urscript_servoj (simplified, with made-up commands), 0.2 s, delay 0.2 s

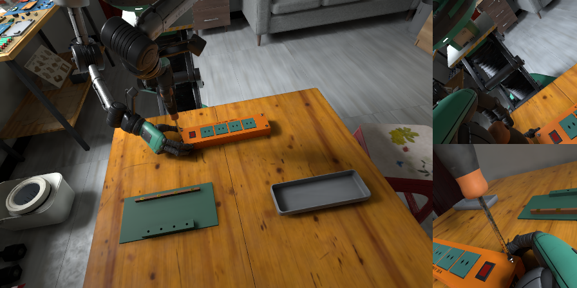R joints 15 13 -27 87 69 -41 4, 468 48 704, -20 81 -55, 97 24 0, 68, tips 16 6 124, 24 90 125, 7 89 125, -10 43 56, -22 42 51. L joints 99 9 -101 51 125 -111 -135, 497 50 898, -5 -3 -100, 100 0 -5, 24, tips 14 -27 124, 23 -66 125, 6 -67 126, -10 -43 56, -21 -38 54. Torso joints 217. Base. Camera 961 143 1237, -64 0 -77, 13 99 -10
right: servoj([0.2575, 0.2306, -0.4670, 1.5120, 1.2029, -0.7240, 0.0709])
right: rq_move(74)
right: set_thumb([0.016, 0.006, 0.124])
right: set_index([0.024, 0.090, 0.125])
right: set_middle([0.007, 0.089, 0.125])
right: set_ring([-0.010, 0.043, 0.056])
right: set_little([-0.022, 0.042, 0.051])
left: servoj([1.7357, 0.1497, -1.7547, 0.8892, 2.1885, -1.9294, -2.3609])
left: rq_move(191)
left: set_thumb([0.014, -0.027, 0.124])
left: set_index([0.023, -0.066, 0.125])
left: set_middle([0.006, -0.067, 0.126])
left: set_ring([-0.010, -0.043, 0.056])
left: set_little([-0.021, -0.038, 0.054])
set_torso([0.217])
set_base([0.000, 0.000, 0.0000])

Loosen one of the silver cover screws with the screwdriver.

right: servoj([0.2592, 0.2315, -0.4670, 1.5118, 1.2046, -0.7272, 0.0715])
right: rq_move(113)
right: set_thumb([0.018, 0.036, 0.121])
right: set_index([0.023, 0.075, 0.125])
right: set_middle([0.006, 0.073, 0.123])
right: set_ring([-0.010, 0.042, 0.056])
right: set_little([-0.021, 0.041, 0.051])
left: servoj([1.7293, 0.1460, -1.7557, 0.8818, 2.1829, -1.9270, -2.3661])
left: rq_move(230)
left: set_thumb([0.017, -0.054, 0.115])
left: set_index([0.022, -0.054, 0.121])
left: set_middle([0.006, -0.052, 0.120])
left: set_ring([-0.011, -0.043, 0.055])
left: set_little([-0.020, -0.038, 0.054])
set_base([0.000, 0.000, 0.0001])
